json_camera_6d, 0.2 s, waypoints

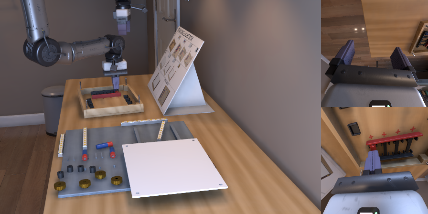R -186 -90 1804, 3 95 31, -97 10 -23, 0. L -171 -359 2047, 3 95 31, -9 32 -94, 94. Base. Camera 521, -3 -95 -31
{"right": {"position": [-0.186, -0.090, 1.804], "rotation": [0.254, 0.294, -0.922, -0.967, 0.104, -0.233], "gripper": 0.000}, "left": {"position": [-0.171, -0.359, 2.047], "rotation": [0.996, 0.004, -0.094, -0.090, 0.315, -0.945], "gripper": 0.094}, "base": [0.000, 0.000, 0.000]}

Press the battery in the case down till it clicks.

{"right": {"position": [-0.186, -0.090, 1.804], "rotation": [0.254, 0.292, -0.922, -0.967, 0.105, -0.233], "gripper": 0.000}, "left": {"position": [-0.170, -0.359, 2.047], "rotation": [0.996, 0.004, -0.094, -0.090, 0.315, -0.945], "gripper": 0.094}, "base": [0.000, 0.000, 0.000]}
